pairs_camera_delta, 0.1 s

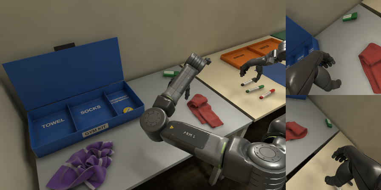R 582 -98 1072, 2 77 64, -64 -48 60, 60, tips 15 9 124, 21 84 125, 4 84 125, -13 85 121, -28 86 109. L 191 -1 973, 14 85 50, 58 34 -74, 51, tips 15 -14 124, 21 -80 125, 4 -80 126, -12 -81 121, -28 -83 109. Base. Camera 777, -3 -77 -64

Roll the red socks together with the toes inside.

R: position x=-2 y=+0 z=+0 rotation rx=+0.0 ry=+0.2 rz=-0.1 grip=+1 thumb thumb_x=+1 thumb_y=+0 thumb_z=+0 index index_x=+0 index_y=+0 index_z=+0 middle middle_x=+0 middle_y=+0 middle_z=+0 ring ring_x=+0 ring_y=+0 ring_z=+0 little little_x=+0 little_y=+0 little_z=+0 | L: position x=+39 y=-22 z=+37 rotation rx=-1.4 ry=+0.1 rz=-1.6 grip=+1 thumb thumb_x=+0 thumb_y=+0 thumb_z=+0 index index_x=+0 index_y=+0 index_z=+0 middle middle_x=+0 middle_y=+0 middle_z=+0 ring ring_x=+0 ring_y=+0 ring_z=+0 little little_x=+0 little_y=+0 little_z=+0 | base forward=+0 left=+0 turn_left=+0.0
